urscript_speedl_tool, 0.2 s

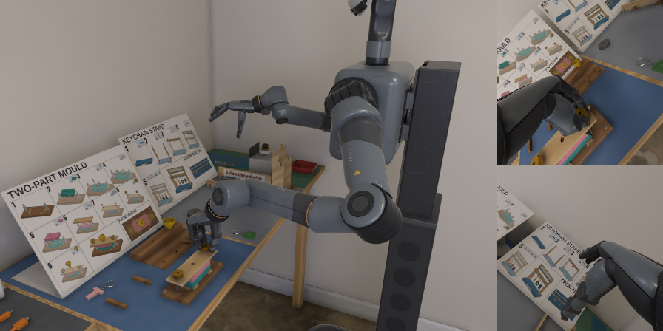R -83 409 1461, -49 86 11, -84 -50 19, 96, tips 17 -13 122, 29 106 123, 6 107 125, -18 107 121. L -114 612 966, 0 100 0, 76 1 -64, 15, tips 18 -29 123, 25 -60 124, 6 -61 124, -14 -43 56. Camera 682, 0 36 93, 100 -1 0

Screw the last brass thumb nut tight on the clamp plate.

speedl(in_tool([0.000, 0.000, 0.000, 0.00, 0.00, 0.00]), a=5) # right
rq_move(0) # right
set_thumb([0.000, 0.000, 0.000]) # right
set_index([0.000, 0.000, 0.000]) # right
set_middle([0.000, 0.000, 0.000]) # right
set_ring([0.000, 0.000, 0.000]) # right
speedl(in_tool([0.001, 0.001, 0.000, 0.01, 0.00, 0.18]), a=5) # left
rq_move(253) # left
set_thumb([0.000, 0.000, 0.000]) # left
set_index([0.000, 0.000, 0.000]) # left
set_middle([0.000, 0.000, 0.000]) # left
set_ring([0.000, 0.000, 0.000]) # left
